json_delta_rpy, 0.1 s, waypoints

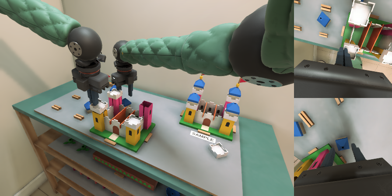R 780 232 78, 0 0 -100, 96 -29 0, 52. L 593 237 144, 11 12 -99, 2 -99 -12, 2. Base. Camera 259 -134 441, 78 37 -51, 46 -89 5

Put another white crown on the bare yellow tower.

{"right": {"position": {"x": -0.1, "y": -0.2, "z": -31.9}}, "left": {"position": {"x": -0.2, "y": -0.1, "z": -10.0}, "rotation": {"roll": 0.0, "pitch": -1.0, "yaw": -1.3}, "grip": 0.00}}
